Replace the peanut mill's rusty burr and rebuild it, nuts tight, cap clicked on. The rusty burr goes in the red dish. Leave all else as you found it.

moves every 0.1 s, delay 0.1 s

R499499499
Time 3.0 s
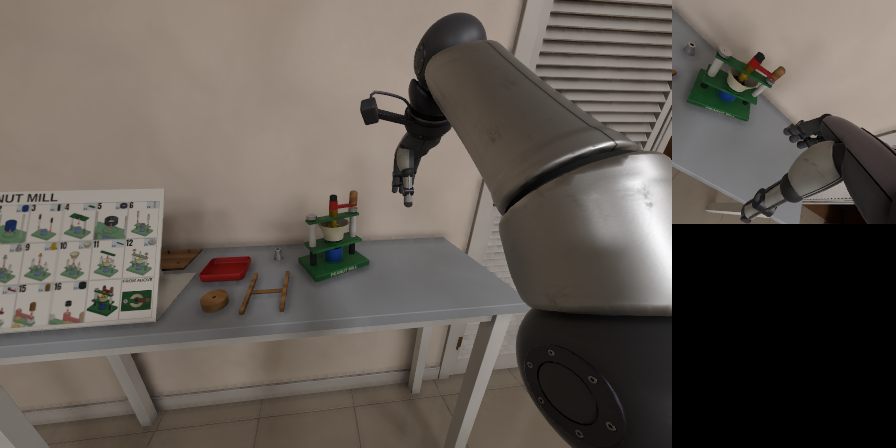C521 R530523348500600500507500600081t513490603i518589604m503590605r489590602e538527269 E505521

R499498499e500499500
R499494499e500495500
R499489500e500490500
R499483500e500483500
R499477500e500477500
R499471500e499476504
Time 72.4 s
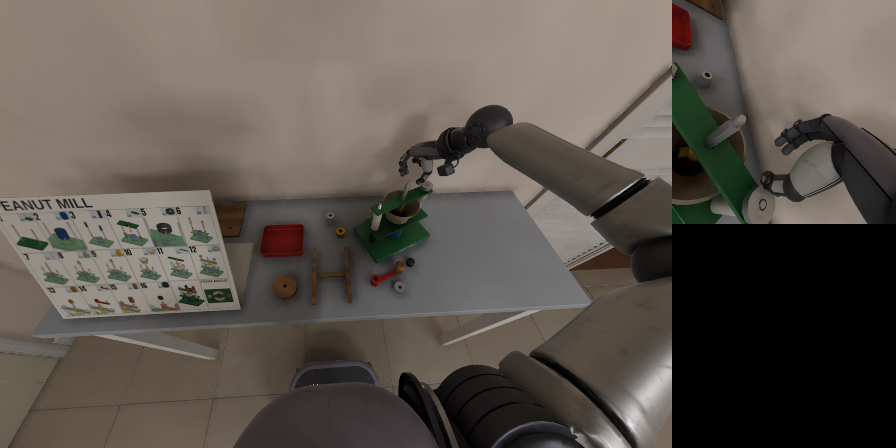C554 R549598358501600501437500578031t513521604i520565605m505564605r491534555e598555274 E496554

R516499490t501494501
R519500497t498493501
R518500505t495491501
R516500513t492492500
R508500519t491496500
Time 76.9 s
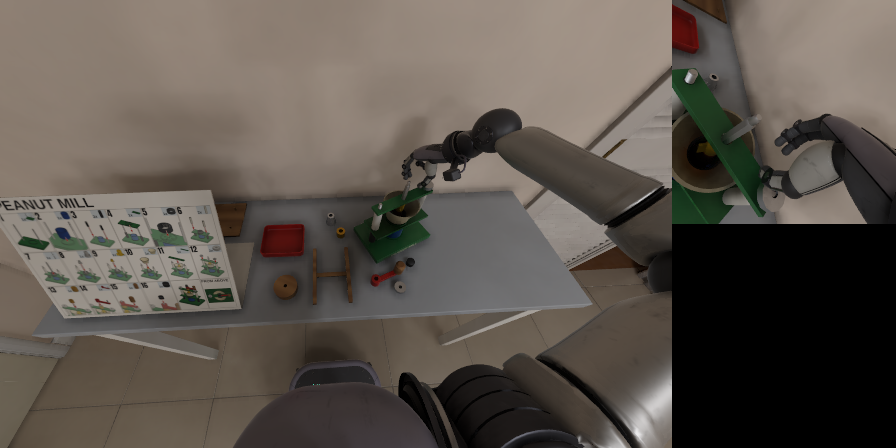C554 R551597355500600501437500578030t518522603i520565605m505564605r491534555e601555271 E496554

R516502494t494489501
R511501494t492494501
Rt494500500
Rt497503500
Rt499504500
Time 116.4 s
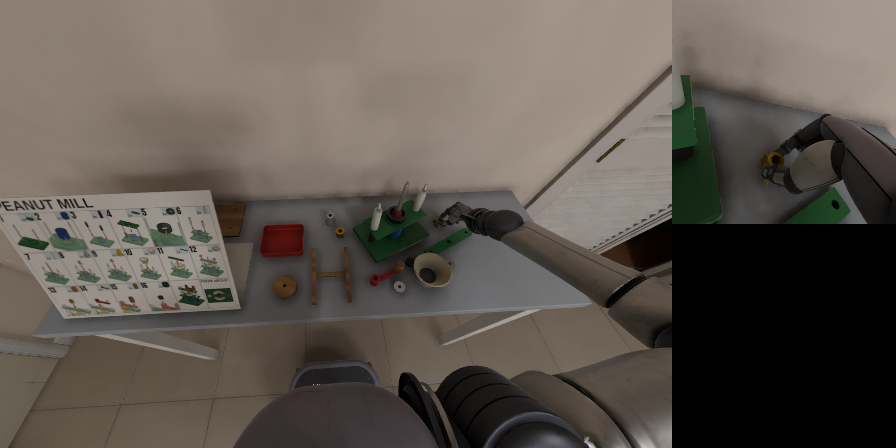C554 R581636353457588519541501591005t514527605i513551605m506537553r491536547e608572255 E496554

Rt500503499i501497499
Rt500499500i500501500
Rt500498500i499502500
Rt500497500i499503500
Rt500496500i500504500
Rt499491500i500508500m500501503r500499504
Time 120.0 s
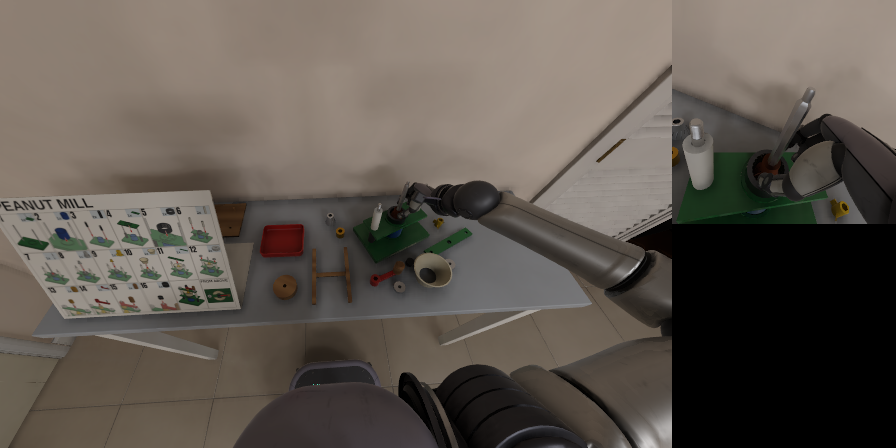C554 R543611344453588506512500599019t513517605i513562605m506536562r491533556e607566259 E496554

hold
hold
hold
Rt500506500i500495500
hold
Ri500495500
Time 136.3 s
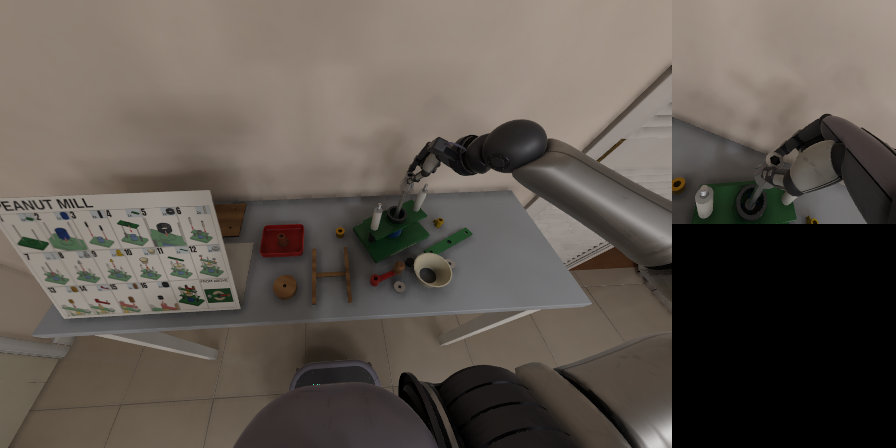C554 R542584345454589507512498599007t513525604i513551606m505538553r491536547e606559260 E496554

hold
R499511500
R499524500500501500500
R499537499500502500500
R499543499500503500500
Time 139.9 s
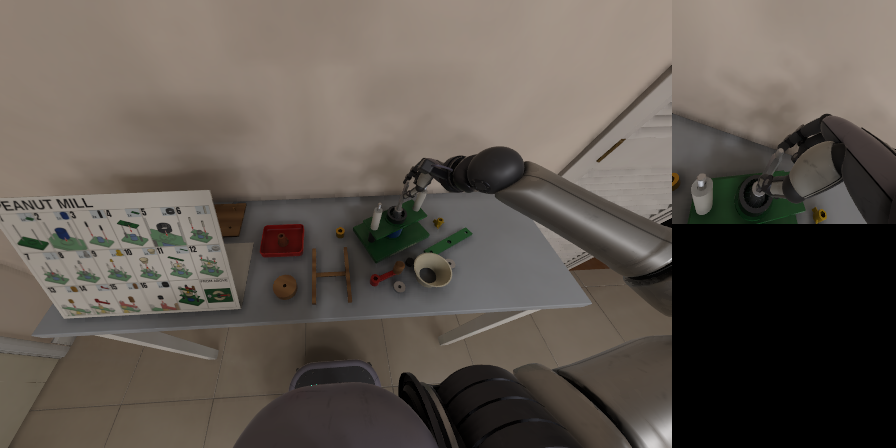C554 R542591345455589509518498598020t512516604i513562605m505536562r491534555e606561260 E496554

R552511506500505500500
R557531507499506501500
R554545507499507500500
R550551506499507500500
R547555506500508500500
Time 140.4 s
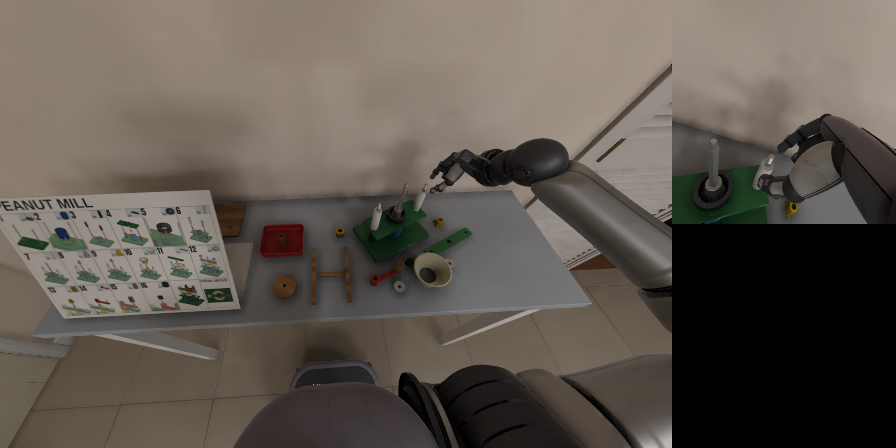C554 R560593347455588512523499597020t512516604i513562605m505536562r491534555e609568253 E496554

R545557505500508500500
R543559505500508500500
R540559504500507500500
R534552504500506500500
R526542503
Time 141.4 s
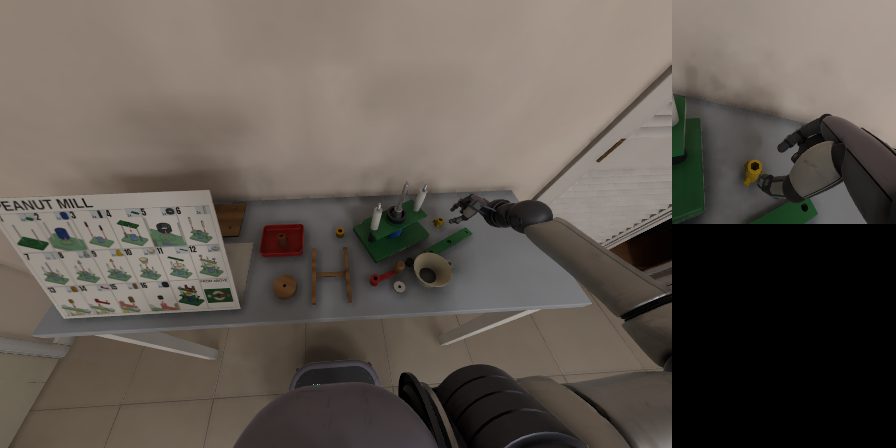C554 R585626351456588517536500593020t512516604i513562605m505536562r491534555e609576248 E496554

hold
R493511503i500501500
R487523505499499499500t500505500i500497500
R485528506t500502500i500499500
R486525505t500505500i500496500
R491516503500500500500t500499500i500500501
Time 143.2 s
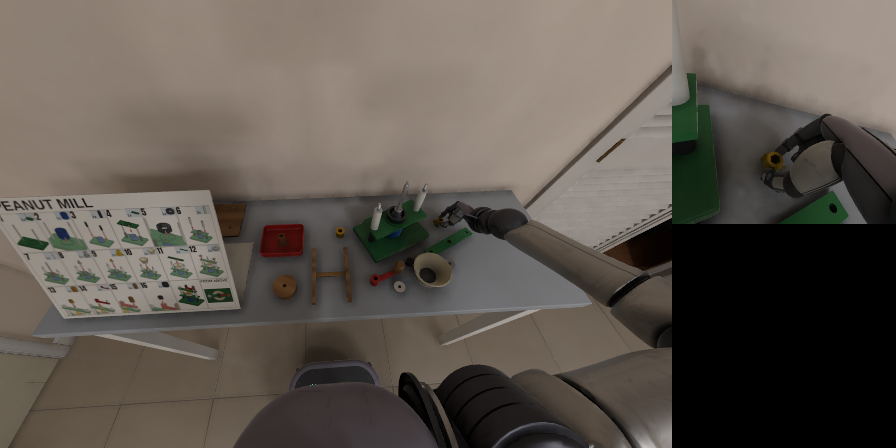C554 R581636353456588516535500593009t513523604i513554605m505536562r491534555e608572255 E496554

Rt500503500i501495500
Rt500502500i500497499
Rt500507498i501493497m500500499r500500499
Rt501512496i502489495m500500497r500500497
Rt501513496i502489496
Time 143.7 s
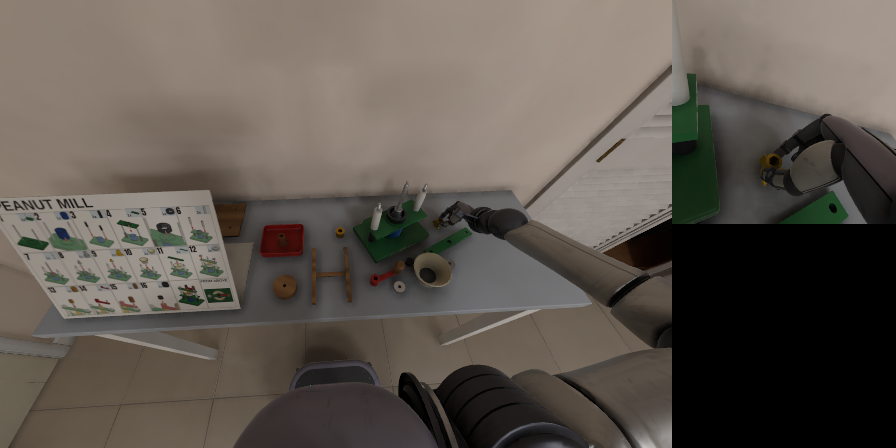C554 R581636353456588516535500593007t513524605i513550605m505536562r491534555e608572255 E496554

Rt501513496i502488496m500500497
R498493499m500500497r500500498
R498484499r500500498
R497469499500499500500m500500497r500500498
R496456500500498500500
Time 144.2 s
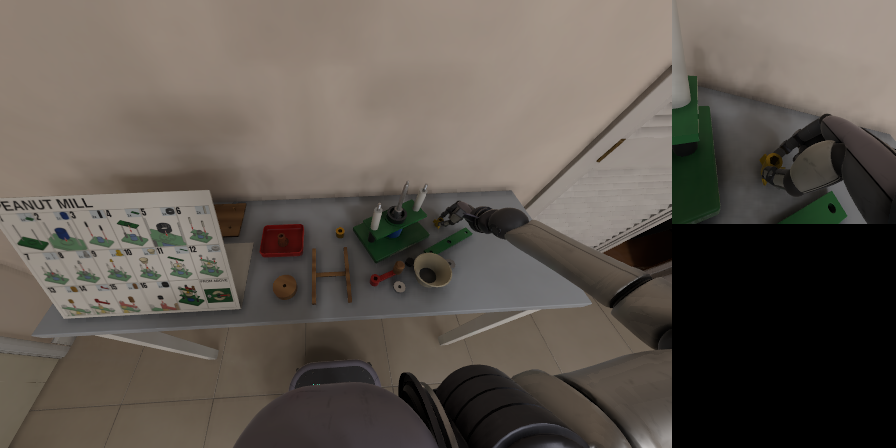C554 R580634352456588516536500593005t513526604i513550605m505536557r491534551e609572254 E496554

R492443499500495500500m500500497r500501498
R487433498500493500500
R480428496500492500500
R474427494500491500500m500501499r500501498
R467429493500491500500
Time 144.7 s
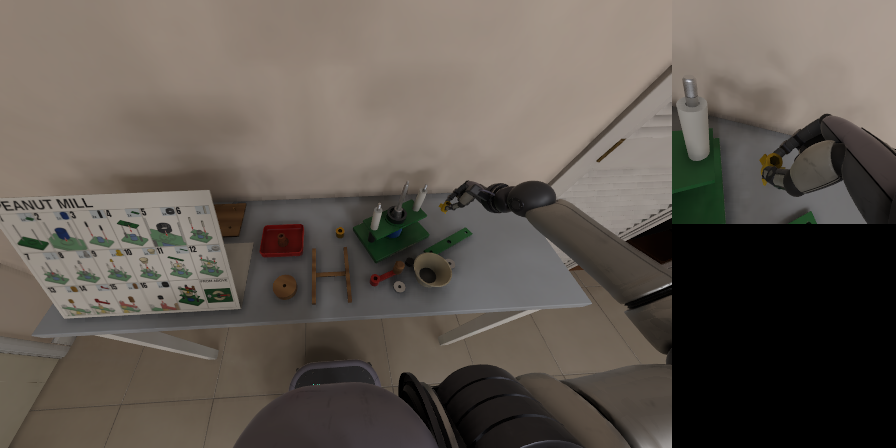C554 R577613352455588514530500595005t513526604i513550605m506536554r491535549e609573251 E496554

R462432492500490500500
R456436491500490500500
R450440489500491500500
R444447488500491500500
R440456487500491500500
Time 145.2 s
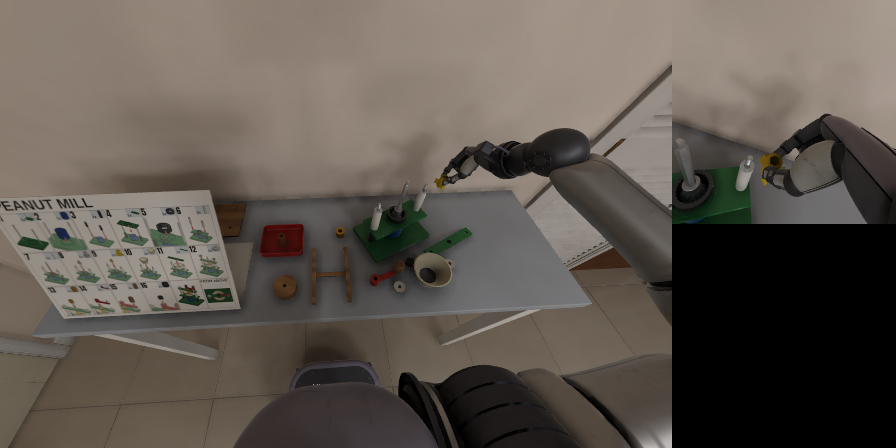C554 R563587349454588508518500598006t513526604i513550605m506537553r491536547e608566255 E496554

R445476488500493500500
R454495490500495500500
R470507493
R484509496
R494506499
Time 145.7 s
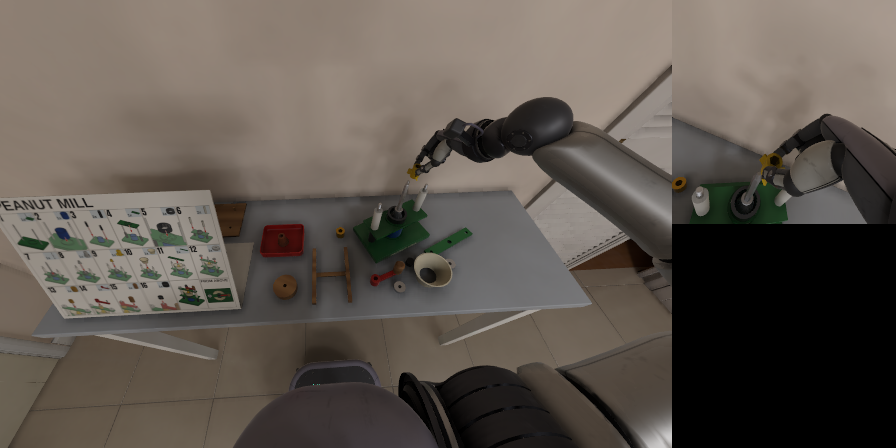C554 R544578345454589504509500600006t513526604i513550605m506537553r491536547e606556260 E496554

hold
R499501500
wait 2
R499500500
R499501501500500498500
R499503501
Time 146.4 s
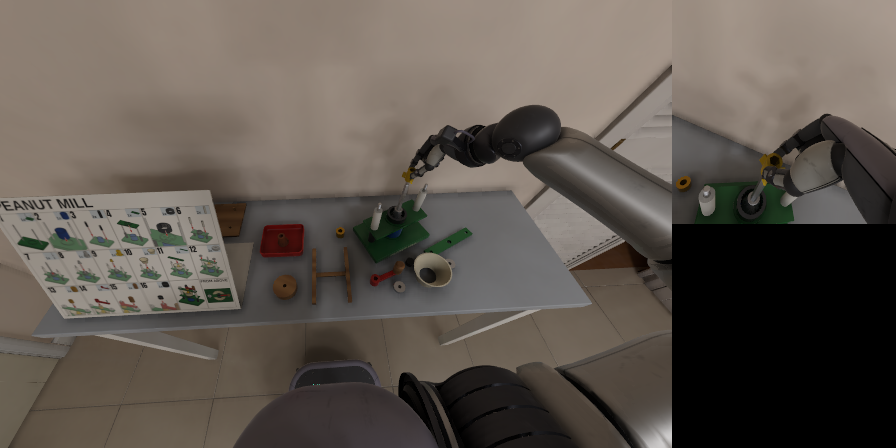C554 R542580344453588504509500600006t513526604i513550605m506537553r491536547e605557260 E496554

R499505501
R499506501
R499507500
R499507500t503512496i502489496m500500499
R499507499
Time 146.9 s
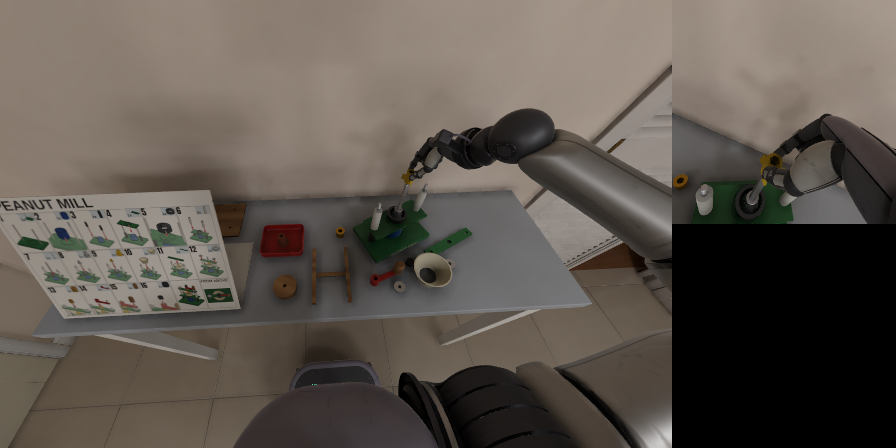C554 R542582345455589504509500600006t513526604i513550605m506537553r491536547e605557260 E496554

R499507499
R499507499
R499507500
R499507500t500512497i501488496
R499506500
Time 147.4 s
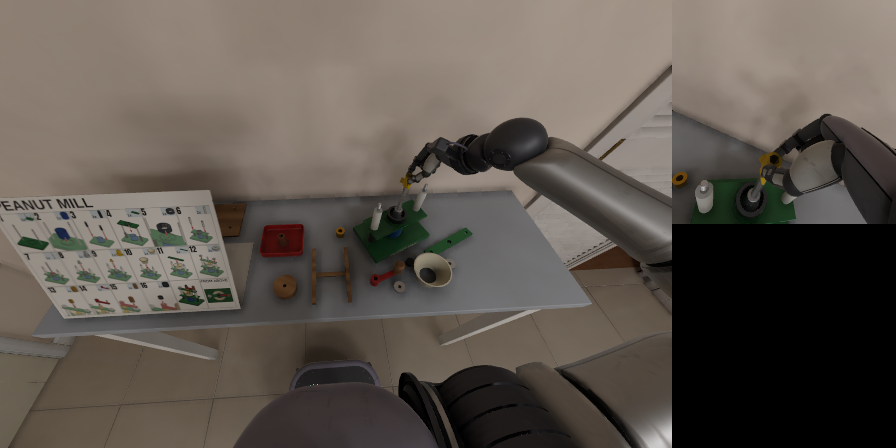C554 R542585345455589504509500600005t515526604i514550605m506537552r491536547e606558260 E496554

hold
hold
hold
hold
R499510499500501499500e500506502
R499522499500503499500
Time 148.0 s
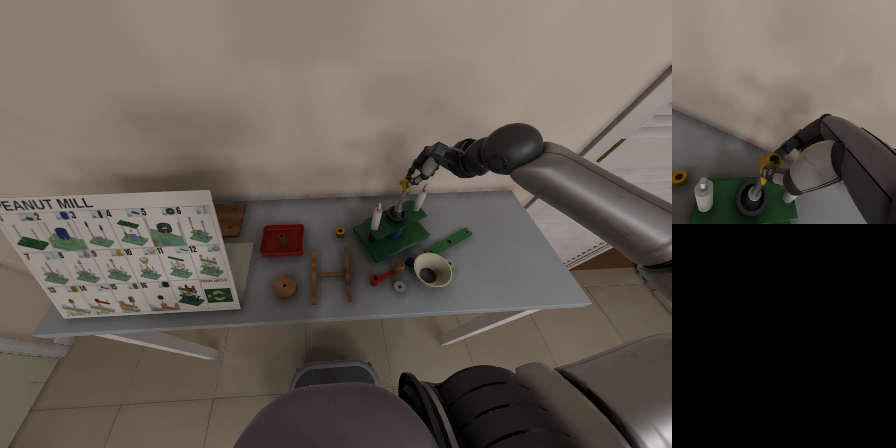C554 R542586345455589504509500600005t514526604i513551605m506537552r491536547e606558260 E496554

R499534499500505500500
R499539499500506500500
R499539499500506500500
R498535499500505500500
R498527499
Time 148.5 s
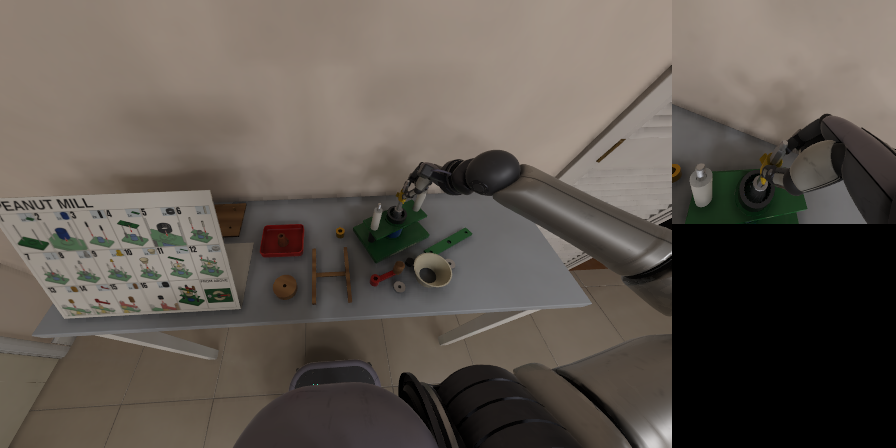C554 R542598345456589506514500599005t514526604i513551605m506537552r491536547e606562260 E496554

R498519499
R499511499
hold
hold
R499500500
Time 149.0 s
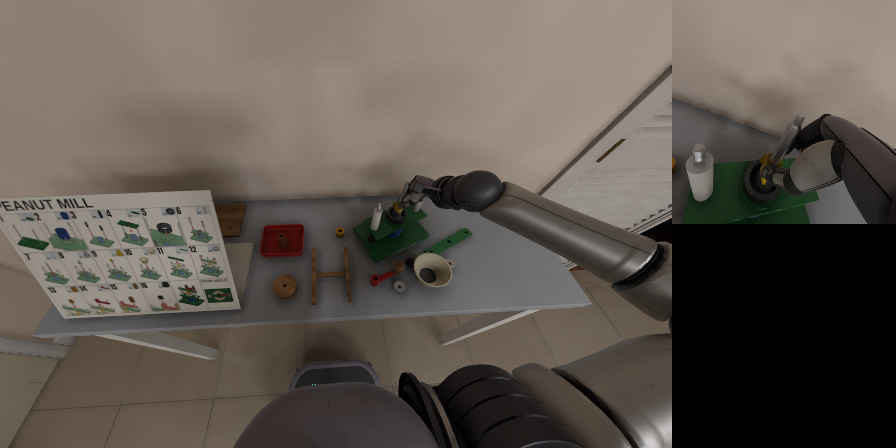C554 R542606344455589508517500599005t514526604i513551605m506537552r491536547e606563260 E496554

Rt499512496
hold
Rt500509497i502491497
Rt500503499i500497499
Rt501499500i500501500
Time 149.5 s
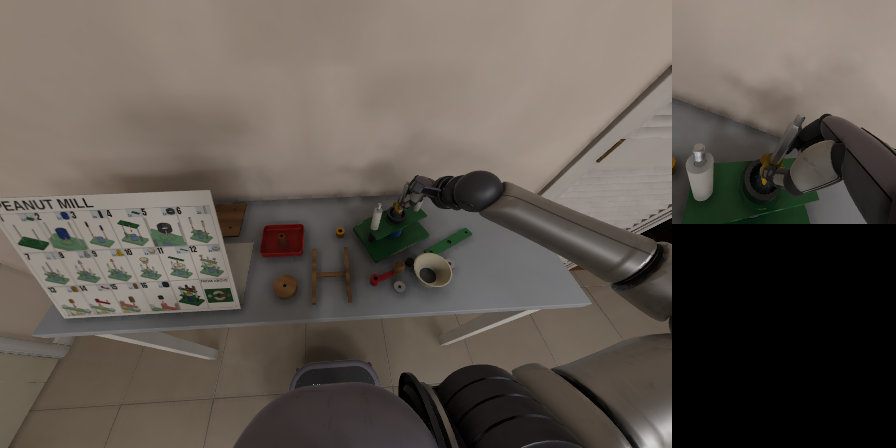C554 R542606345455589508517500599005t513526604i513551605m506537552r491536547e607563260 E496554

Rt501498500i500502500
Rt501497500i500503500
Rt500496500i500504500
Rt499493500i499508500m500499504r500499504
Rt499496500m500498506
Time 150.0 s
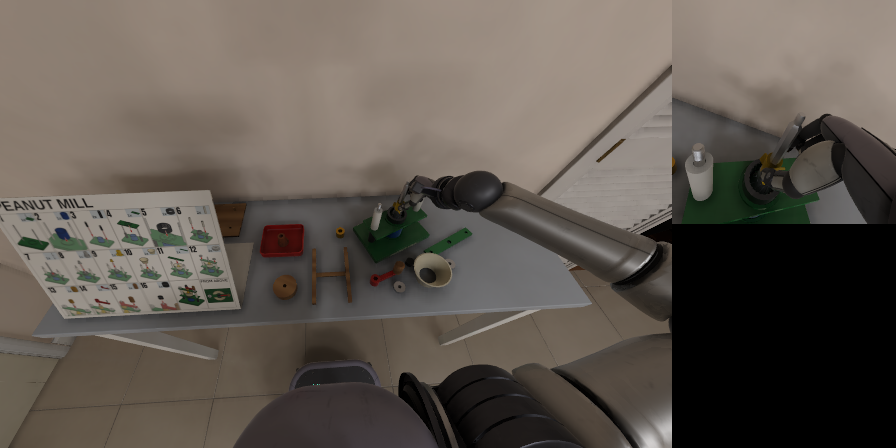C554 R542606345456589508517500599012t514522604i513555605m506537552r491536547e606563260 E496554

Ri500504500m500498506r500499505
Rm500500505r500499504
R499498500m500501504r500499504
R499488500m500501503
R499477499
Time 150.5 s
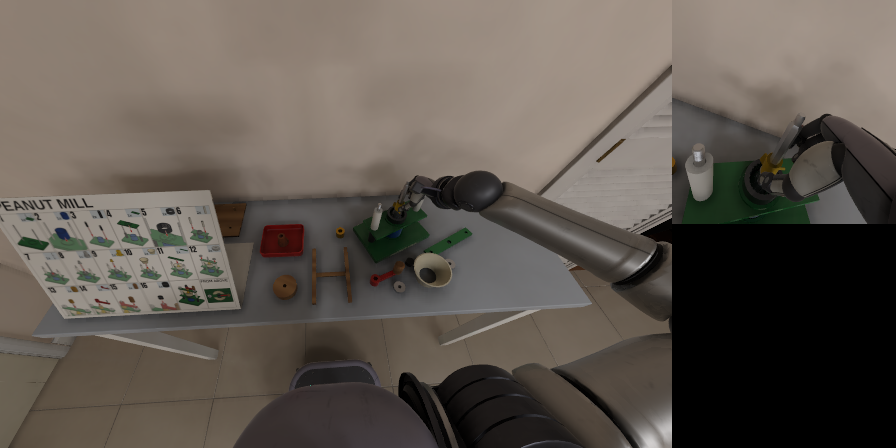C554 R542606345456589508517500599017t513518604i513560605m506536561r492534554e606563260 E496554

R499464499
R499456499
R498450500
R500451497
R508463483500496499500m500500501
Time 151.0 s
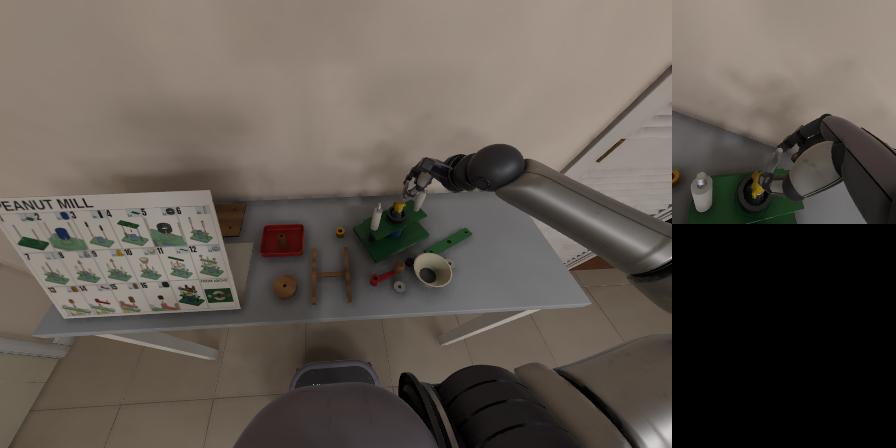C554 R542591345456589508517500599017t513518604i513560605m506536562r492534555e606560260 E496554

R517480467499491498500
R523504456499485497500
R525525452499481496500
R523541455500479495500
R521550459500478494500
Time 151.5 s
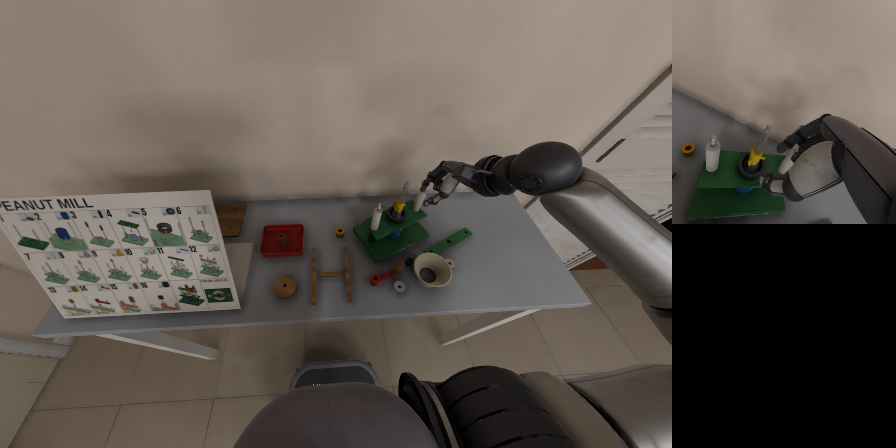C554 R550589331458591501502500600017t513518604i513560605m506536563r492534555e609570251 E496554

R519555463500478494500
R518558465500478494500
R516559467501478495500
R515559469501479495500
R513551474501484496500
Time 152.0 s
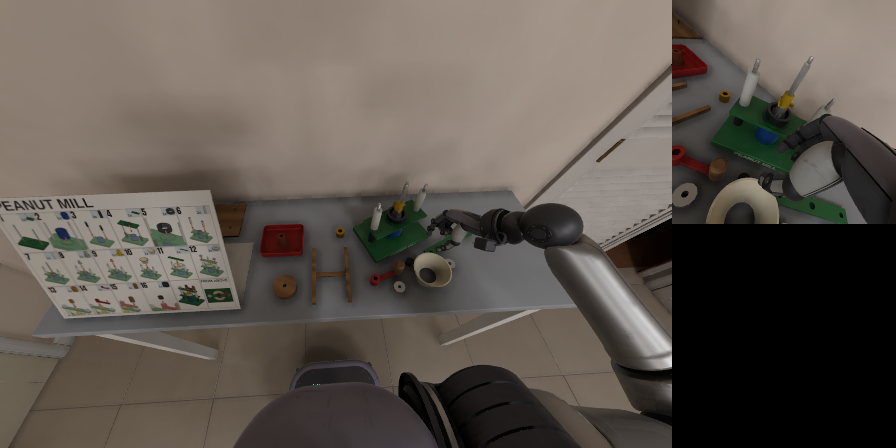C554 R558611317466593490473500596017t513518604i513560605m506536563r492534555e607591235 E496554

R510542480501489497500
R506526487
R502514493500497499500
R500505498
hold
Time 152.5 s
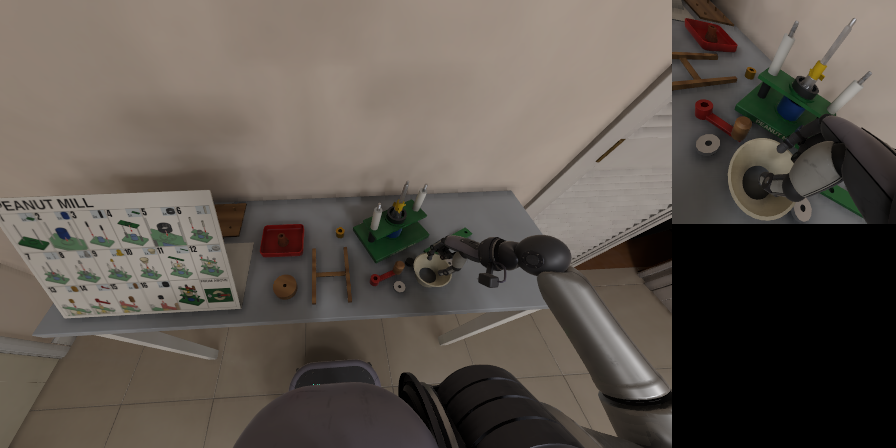C554 R561624310470595488462500592017t513518604i513560605m506536563r492534555e604598225 E496554

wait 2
R499499500
hold
Rt500498501i500503500
Rt499487502i500516499m499502509r500500505
Rt499469497i502534494m498522529r499508525
Rt499459489i504541488m498556533r497540541
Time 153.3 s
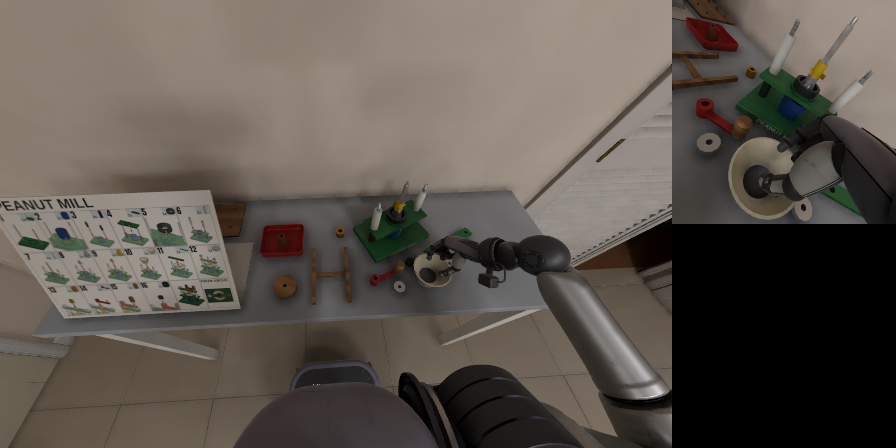C554 R562624310470595487461500592023t513515605i513565605m505536564r492533556e604598225 E496554

Rt498464484i505534485m499569518r498564532
Rt500477486m500552502r499565510
Rt501490491m500528492
Rr500519492
Rr500510494
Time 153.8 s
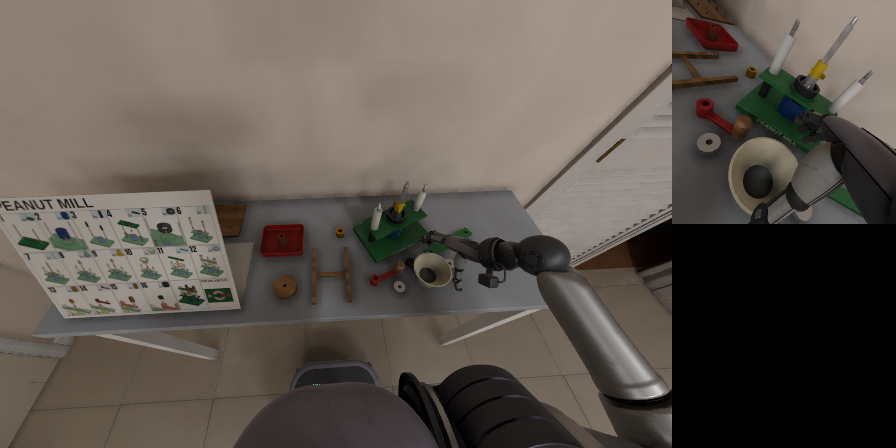C554 R562624310470595487461500592081t512470590i518609590m503606593r489601593e604598225 E496554

R499505500t500506506i500492507m500495504r500498503
R499516501t500509508i500495505m500496504r500497503
R500524501t500504503i500498501m500499501r500495504
R500526501t500499499i500496503m500497502r500497502
R499521500t500500499i500494504m500494504r500495504
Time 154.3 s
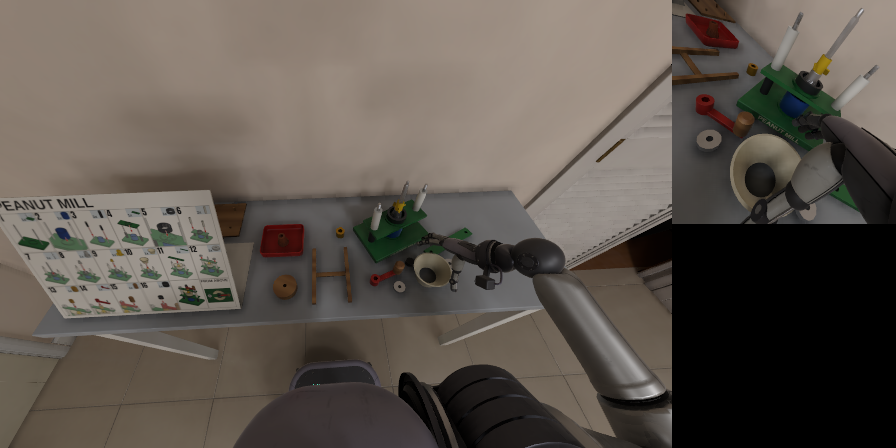C554 R562628310470595487461500592081t513476595i518605594m503607595r489605593e603598225 E496554

Rt500501501i500495504m500495504r500496503
Rt500503502i500497502m500495503
hold
Rt500503502m500498501
Ri500499500m500501500
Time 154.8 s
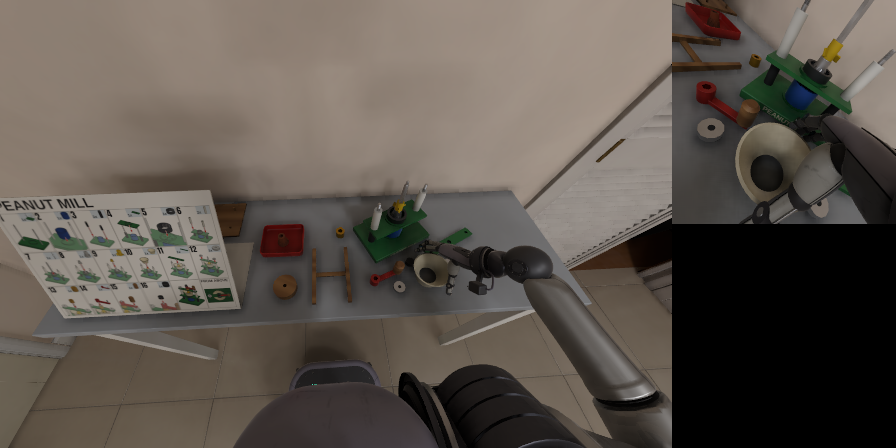C554 R562633310470595487461500592081t513477596i518600598m503600599r489600596e603599224 E496554

Rt500503502i500496502m500499501
Ri500495503m500496503r500495503
Rt500504502m500495503
Rt500504502i500496502m500495503r500495503
Ri500496503m500495503r500495503
Rt500502502i500496503m500495503r500496503
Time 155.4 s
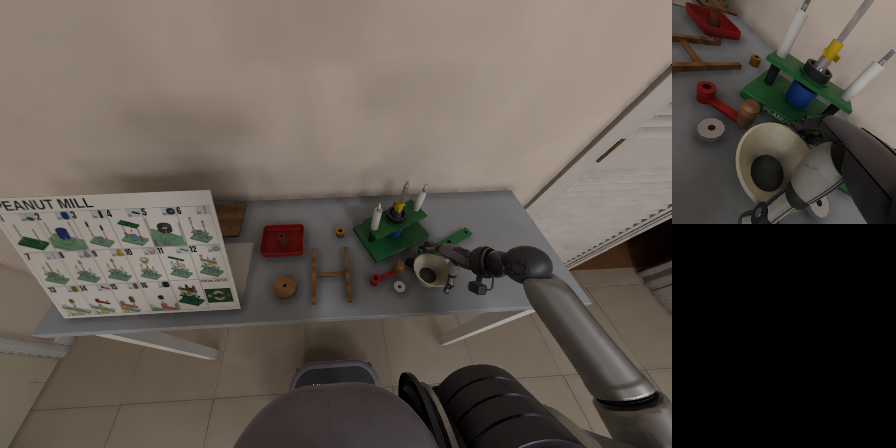C554 R562633310470595487461500592081t513483599i518594601m503595602r489595599e603599224 E496554

Rt500502501i500498501m500495502r500495503
Rt500503501i500500499m500495501r500495501
Rt500499499m500495501r500494501
Rr500495500
Rt500497499m500494501r500495500
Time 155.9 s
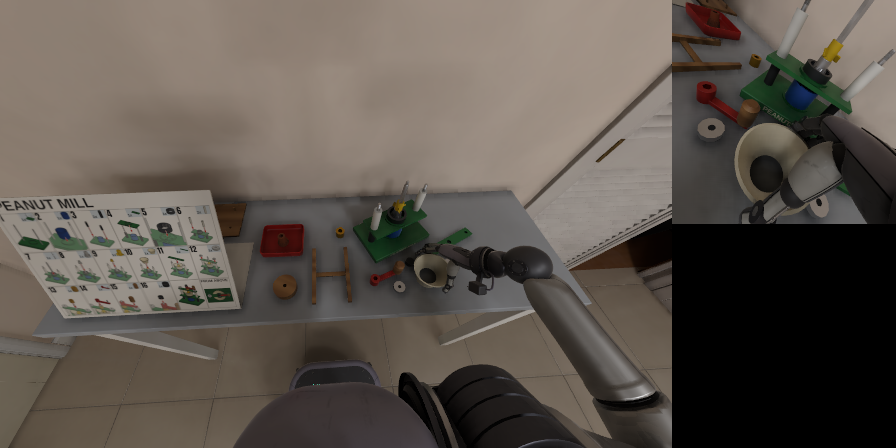C554 R562633310470595487461500592081t513484600i518593602m504587605r490587602e603599224 E496554

Ri500501499m500495500r500495500
Rm500496500r500495500
Rt500502501i500501500m500501500r500502500
Rt500506502i500499501m500501500r500503500
Rt500510503i500496502m500499500
Rt500512503i500494502m500497500
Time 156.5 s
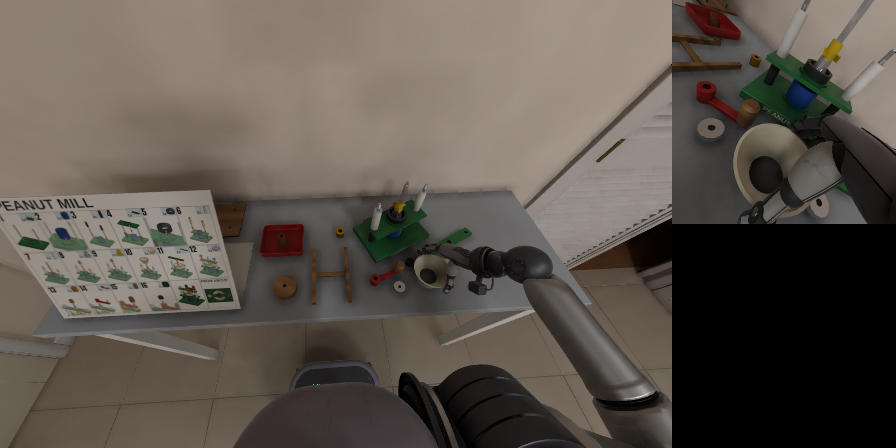C554 R562633310470595487461500592081t513483600i518595601m504583606r490583602e603599224 E496554

Rt500509502m500496500
Rt500506502i499495502m500494500r500499500
R499496500t499504501m500492500
R499490500
R498478502m501493500
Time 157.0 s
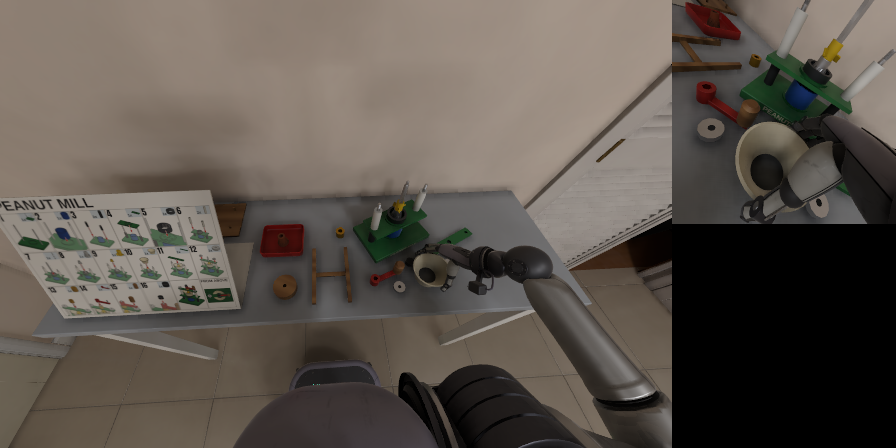C554 R562633310470595487461500592081t513489602i518593602m503585605r490584602e603599224 E496554

R497465505500501500500
R494452509500503500500e507491517
R491441515500505500500e510486526
R488435520501507500500e512477533
R485432524500508500500e514467538
